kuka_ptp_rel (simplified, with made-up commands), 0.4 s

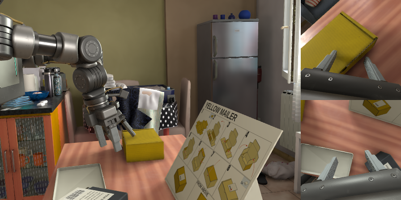R joints 102 56 -108 102 -69 -1 101, 545 -399 158, 21 8 -98, 55 -83 5, 75. L joints 88 1 -116 92 -47 -40 120, 591 -43 71, 60 -24 -76, -70 -62 -36, 75. Torso joints 789. Base. Camera 600 -1280 420, 8 99 -15, 100 -9 -4

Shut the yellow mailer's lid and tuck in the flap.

R: PTP_REL {A1 5.04, A2 9.25, A3 -4.29, A4 3.81, A5 -4.55, A6 -3.95, A7 -19.24}
L: PTP_REL {A1 0.04, A2 -0.01, A3 0.04, A4 0.04, A5 -0.08, A6 0.00, A7 0.06}
L: GRIP(75.0)
